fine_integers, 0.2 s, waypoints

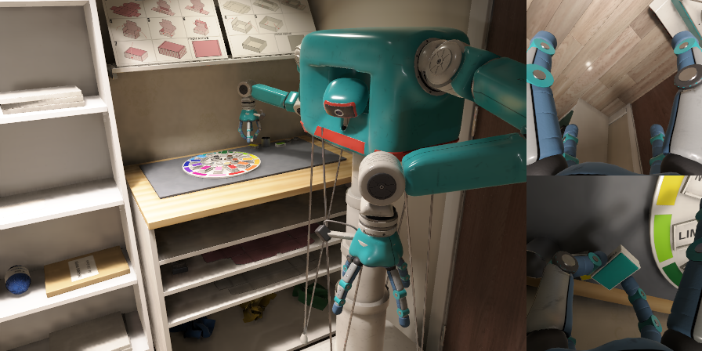R 47 -738 78, -1 -1 -100, 88 -48 0, 25, tips 0 -19 123, 90 0 113, 0 20 124, -92 0 112. L 343 424 108, 0 0 -100, 0 -100 0, 126, tips 0 73 123, 73 0 123, 0 -73 123, -73 0 123. Base. Camera 753 869 550, -40 -85 -35, -90 44 -4
4723,-73806,7803,26953,16060,-176,2489,0,-1865,12337,9035,0,11334,0,1963,12356,-9239,0,11198,34309,42366,10847,-31415,-5,5,12610,0,7272,12312,7280,0,12308,0,-7280,12308,-7278,0,12309,0,0,0

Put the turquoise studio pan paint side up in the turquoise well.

11435,-73833,7740,25316,18640,-59,985,0,-1651,12249,9057,0,11307,0,1528,12213,-9265,0,11209,34311,42377,10831,-31414,-8,13,12610,0,7274,12311,7282,0,12307,0,-7282,12307,-7282,0,12307,7,-2,0
